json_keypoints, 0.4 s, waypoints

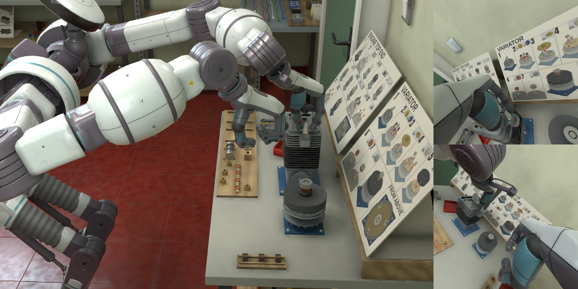R 719 -444 286, 0 0 -100, 94 34 0, 8, tips 24 38 133, 26 79 135, 8 54 93. L 850 -211 224, 6 1 -100, -86 -50 -5, 0, tips 11 -44 153, 34 -71 155, 9 -56 87. Base. Camera 685 -1513 896, -5 87 -49, 100 5 -1
{"right": {"points": [719.1, -444.2, 405.9, 706.1, -448.8, 285.9, 732.5, -439.2, 286.0], "thumb": [24.3, 37.7, 133.4], "index": [26.4, 78.5, 135.2], "middle": [8.4, 54.1, 93.0]}, "left": {"points": [843.1, -211.5, 343.8, 841.3, -215.7, 223.5, 858.5, -205.7, 224.6], "thumb": [11.0, -44.1, 153.2], "index": [34.0, -70.9, 154.5], "middle": [8.8, -55.8, 87.3]}, "base": [0.0, 0.0, 0.000]}

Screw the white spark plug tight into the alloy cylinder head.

{"right": {"points": [719.0, -444.3, 406.0, 705.9, -449.0, 285.9, 732.5, -439.3, 286.0], "thumb": [24.3, 37.8, 133.4], "index": [26.0, 78.1, 135.5], "middle": [9.1, 54.2, 92.6]}, "left": {"points": [842.8, -211.9, 343.9, 841.1, -216.1, 223.6, 858.3, -206.0, 224.7], "thumb": [22.9, -46.9, 151.7], "index": [24.7, -67.3, 153.1], "middle": [8.8, -55.8, 86.9]}, "base": [-0.2, -0.1, -0.001]}
